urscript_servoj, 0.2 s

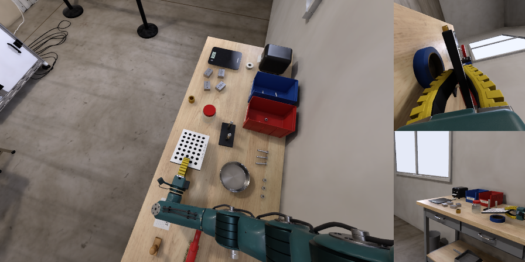R joints -10 0 23 40 97 98 28, 301 -169 90, 0 -100 -5, 0 -5 100, 10. Torso joints 529. Base. Camera 216 -53 820, 10 -35 -93, -96 -29 0
servoj([-0.1807, -0.0007, 0.4006, 0.6917, 1.6961, 1.7095, 0.4908])
rq_move(228)
set_torso([0.529])
set_base([0.000, 0.000, 0.0000])

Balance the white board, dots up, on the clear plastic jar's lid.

servoj([-0.1723, -0.1586, 0.5568, 0.8144, 1.6395, 1.7329, 0.3633])
rq_move(249)
